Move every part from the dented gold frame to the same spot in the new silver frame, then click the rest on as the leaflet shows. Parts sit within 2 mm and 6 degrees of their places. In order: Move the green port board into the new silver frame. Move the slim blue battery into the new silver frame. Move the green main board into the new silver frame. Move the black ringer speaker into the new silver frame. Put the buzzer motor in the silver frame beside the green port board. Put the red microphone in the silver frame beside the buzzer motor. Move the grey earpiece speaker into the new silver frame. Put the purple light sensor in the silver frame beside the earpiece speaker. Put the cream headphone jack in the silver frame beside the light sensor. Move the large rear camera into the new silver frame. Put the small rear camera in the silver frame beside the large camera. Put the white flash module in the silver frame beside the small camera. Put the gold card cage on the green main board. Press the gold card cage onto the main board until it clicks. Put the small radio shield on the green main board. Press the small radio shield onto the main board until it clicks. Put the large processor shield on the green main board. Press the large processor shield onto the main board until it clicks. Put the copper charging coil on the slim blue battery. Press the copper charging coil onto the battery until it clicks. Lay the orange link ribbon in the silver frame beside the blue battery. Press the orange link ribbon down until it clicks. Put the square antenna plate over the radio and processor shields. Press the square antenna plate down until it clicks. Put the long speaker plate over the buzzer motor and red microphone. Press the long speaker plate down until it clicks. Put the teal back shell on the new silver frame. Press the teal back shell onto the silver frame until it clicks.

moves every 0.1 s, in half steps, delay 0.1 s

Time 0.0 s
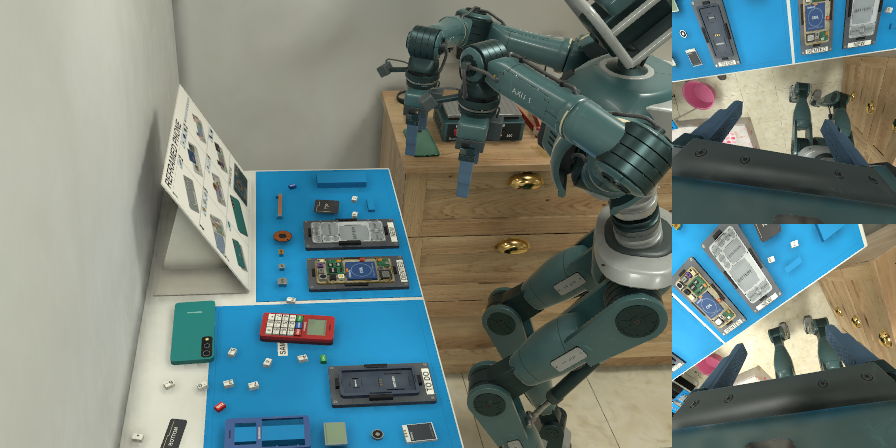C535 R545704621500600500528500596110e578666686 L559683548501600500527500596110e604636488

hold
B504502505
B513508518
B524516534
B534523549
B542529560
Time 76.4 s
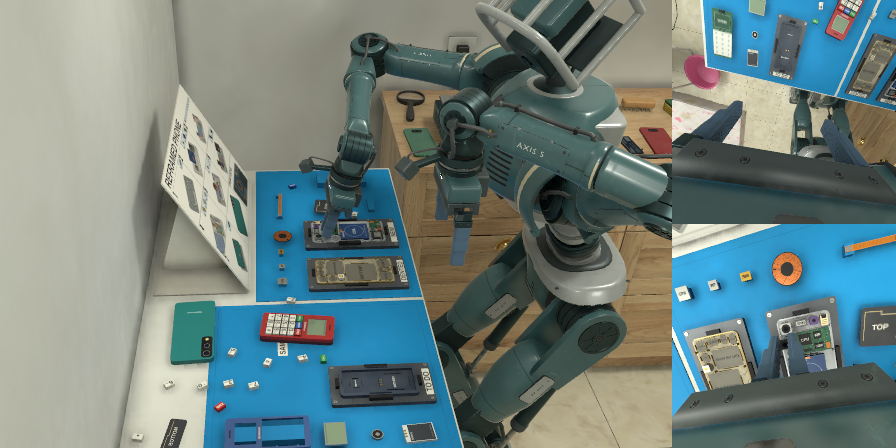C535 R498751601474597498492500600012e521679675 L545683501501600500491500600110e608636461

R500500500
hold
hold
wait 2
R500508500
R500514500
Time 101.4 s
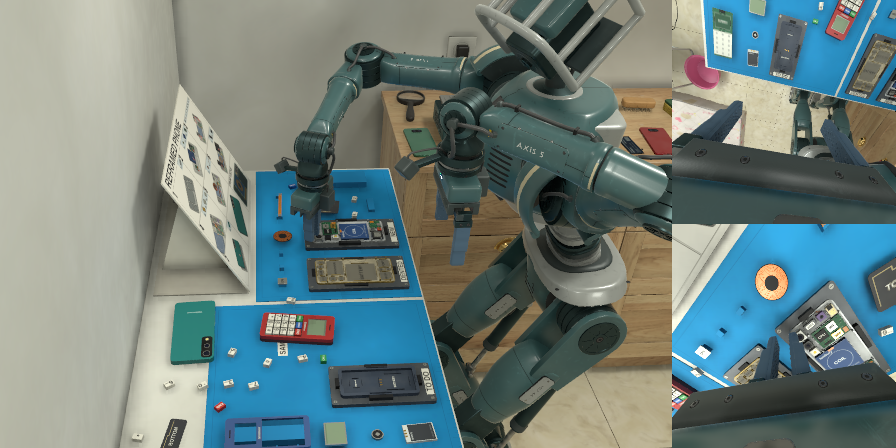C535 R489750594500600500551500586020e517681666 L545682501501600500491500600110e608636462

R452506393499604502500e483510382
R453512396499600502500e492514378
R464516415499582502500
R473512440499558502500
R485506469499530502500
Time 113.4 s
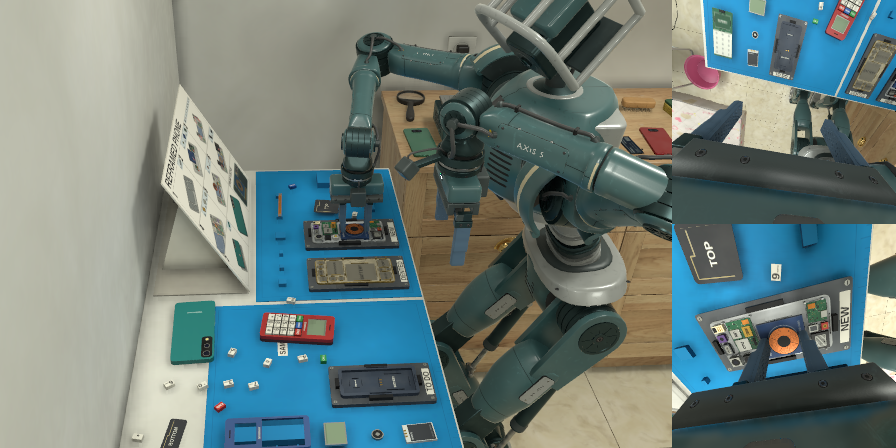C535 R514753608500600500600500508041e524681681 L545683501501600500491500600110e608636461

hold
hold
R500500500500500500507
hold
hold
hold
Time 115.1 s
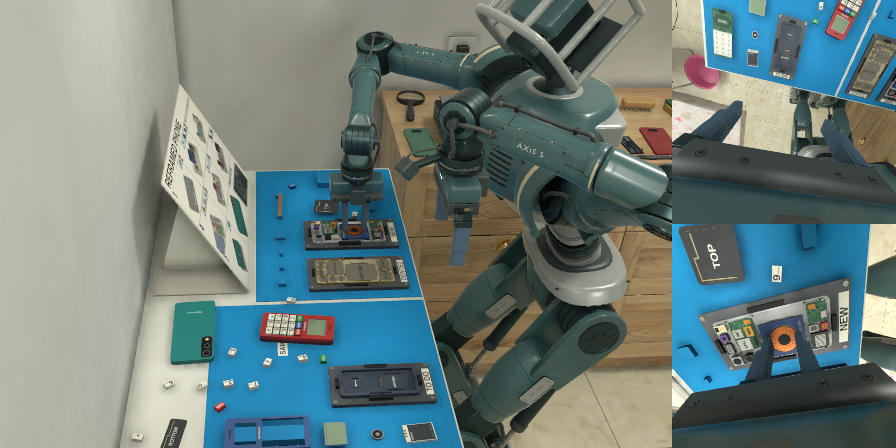C535 R514752608500600500600500508026e525680681 L545683501501600500491500600110e608636461

hold
hold
R500506500
R500514500
R500526500
R500534500
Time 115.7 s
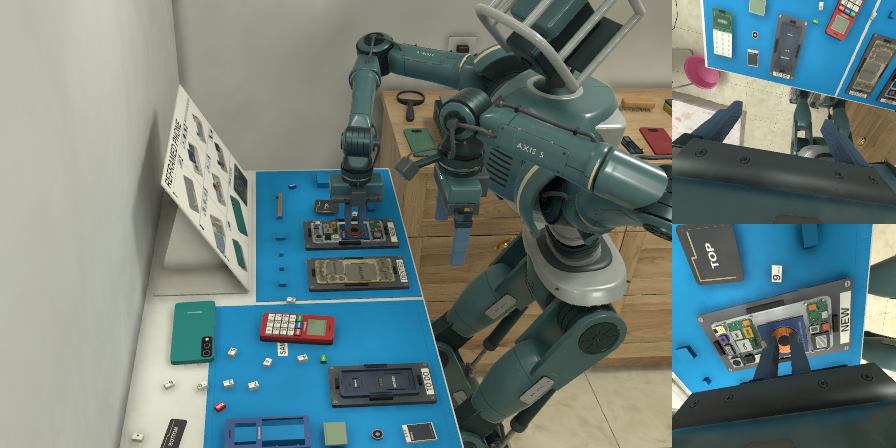C535 R514753608500600500600500508016e525681681 L545683501501600500491500600110e608636461

R502536501
R502532501
R502518501
R502504501
R502502501
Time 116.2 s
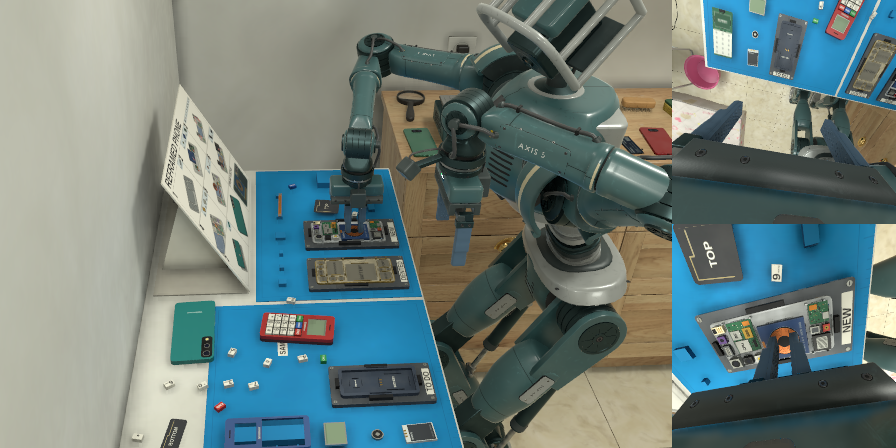C535 R514754608500600500600500508016e525682681 L546683501501600500491500600110e608636461

hold
hold
hold
R500494500
R496484503
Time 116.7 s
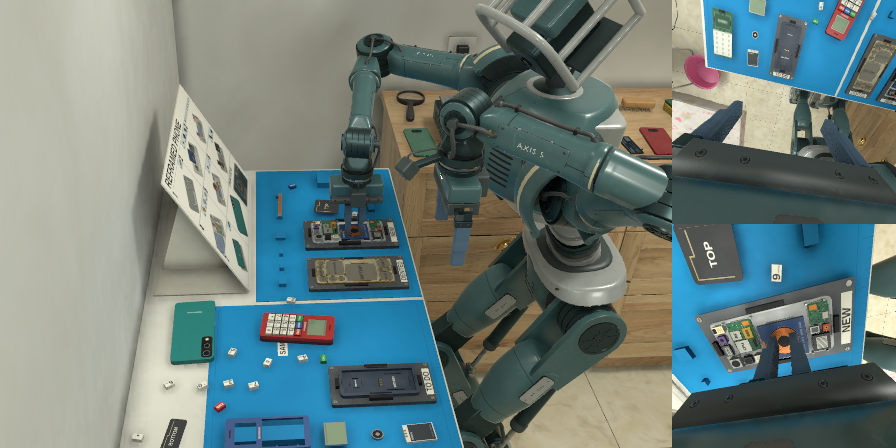C535 R514753608500600500600500508016e525682681 L545682501501600500491500600110e608636461

R479482514e506484510
R458488528500500500497e509482516
R431496545
R411500557
R404500562
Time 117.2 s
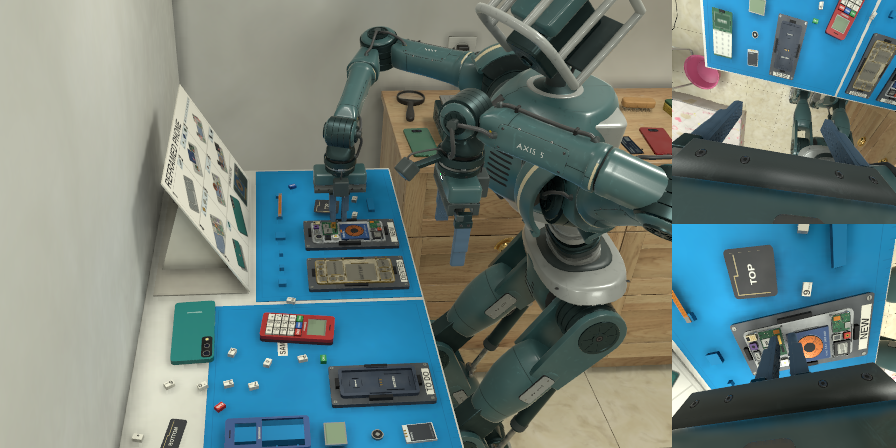C535 R502750616500600500600500508013e527679684 L545683501501600500491500600110e608636461

R403502564
R403508564
R406514561
R425514548
R445512534
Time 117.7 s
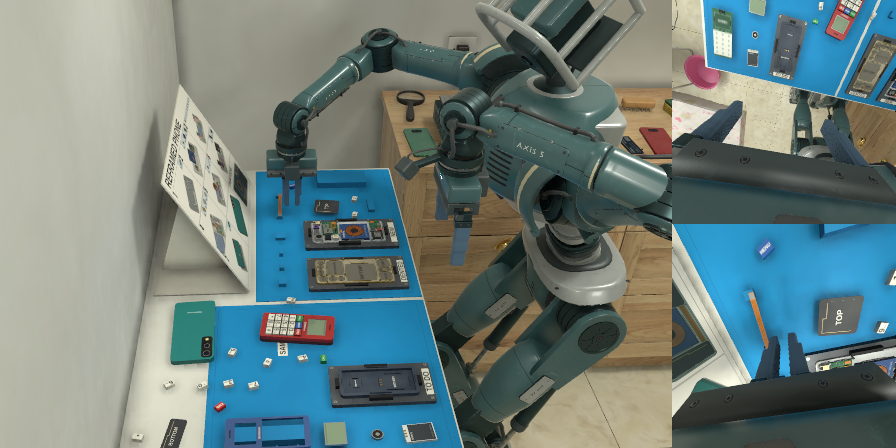C535 R476752632501600500600499508013e528680685 L545682501501600500491500600110e608636461

R471506516
hold
R500500500
hold
hold
hold
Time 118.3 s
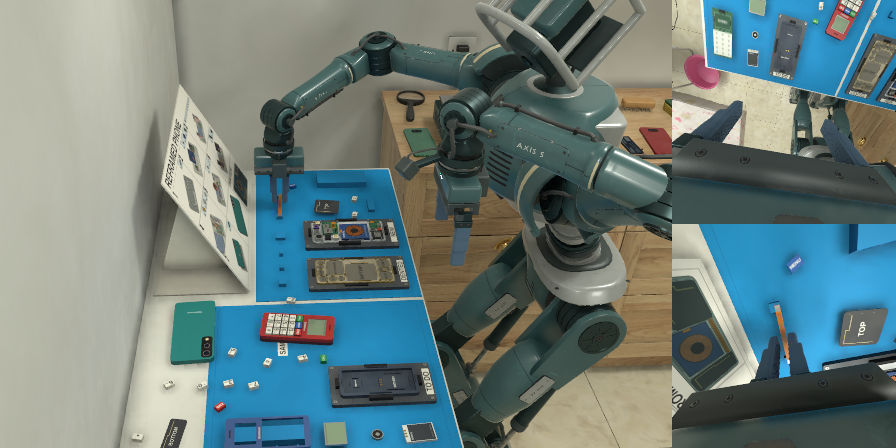C535 R471753636500600500600500508013e526681684 L545683501501600500491500600110e608636461

R500508500500504500500
R500516500500506500500
R500516500500504500500
R500510500
hold
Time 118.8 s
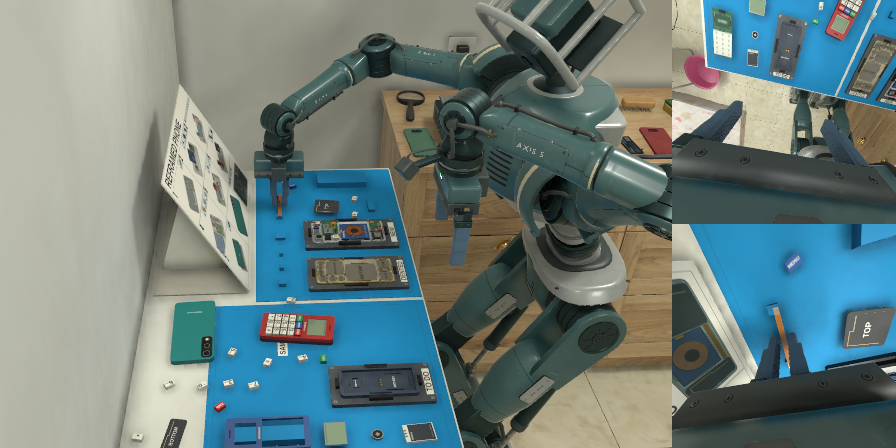C535 R471756636500600500600500505013e526682683 L545683501501600500491500600110e608636461

hold
hold
R500500500500500500497
hold
R500500500500500500497
hold
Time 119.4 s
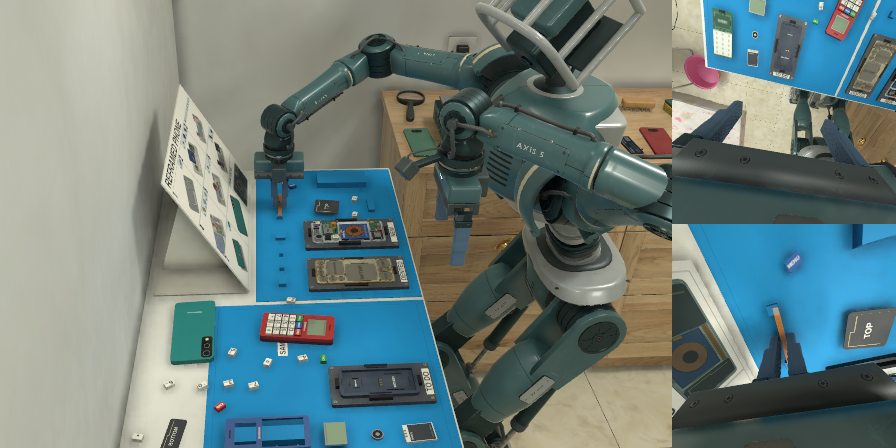C535 R471756636500600500600500505007e526683683 L545683501501600500491500600110e608636461

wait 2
R500498500
R500494500
R500486500
R500480500
R512482495500512500500
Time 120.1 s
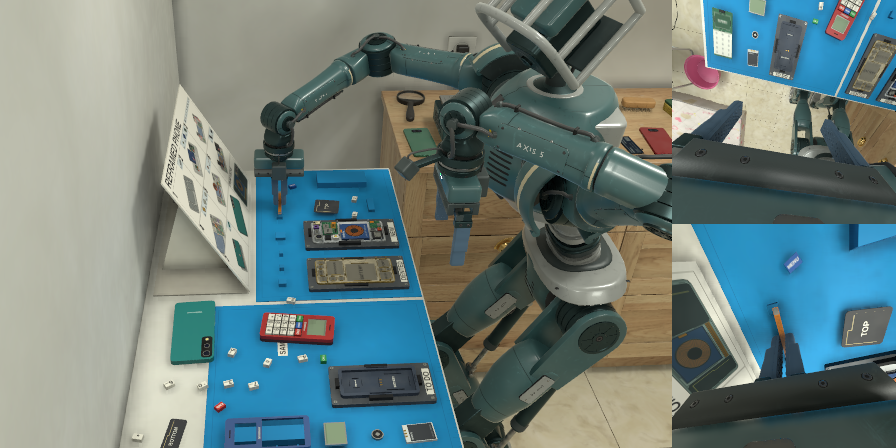C535 R471754636500600500600500505006e526682684 L545683501501600500491500600110e608636461

R533488486500532500500
R553492476500556500500e511486517
R575496465500578500500
R587498460500592500500
R592500458500598500500
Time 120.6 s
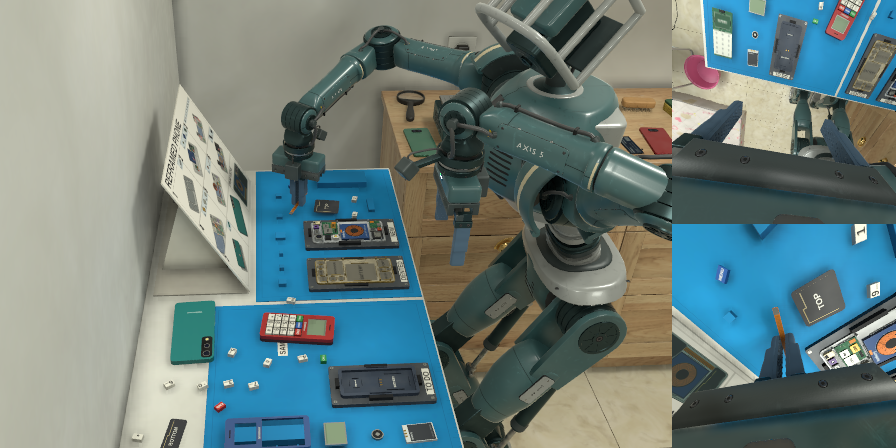C535 R484752629500600500591500458006e529679687 L545683501501600500491500600110e608636461

R592500458500598500500
R592502458498598499500
R586504462499592497500e500506500
R569504469499574497500e496502495
R548502478500552500500
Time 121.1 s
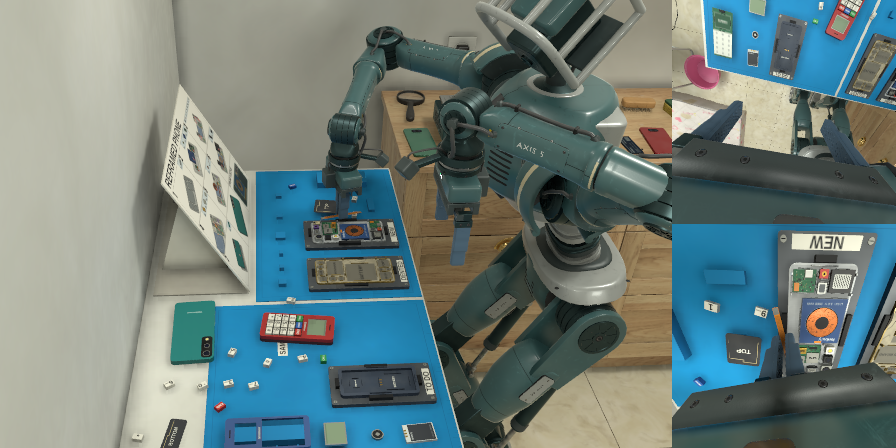C535 R509752619500600500526500404006e531680690 L545682501501600500491500600110e608636461

R524500490500528500500
hold
hold
hold
hold
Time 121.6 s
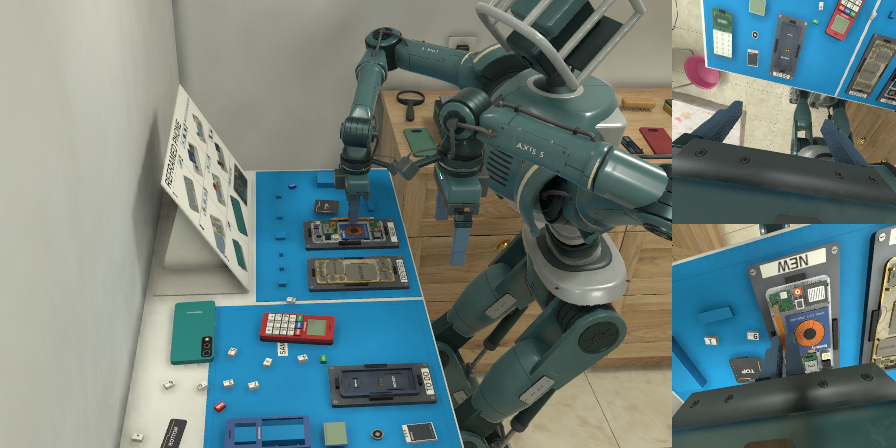C535 R513752617500600499509499400006e530681689 L545683501501600500491500600110e608636461

R500504500
R500508500
R500510500
R500508500
hold
hold
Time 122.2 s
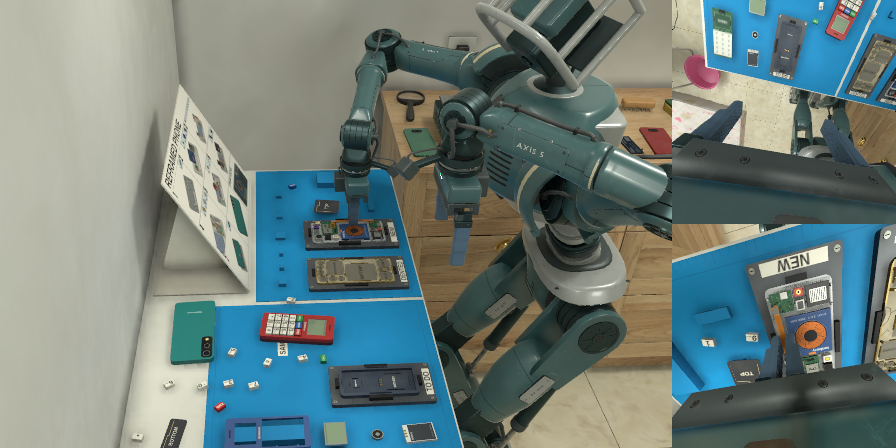C535 R513754617500600499509499400006e530682689 L545683501501600500491500600110e608636461

R500502500500500500504
hold
R501502498
R501496498
R501488498500504500500
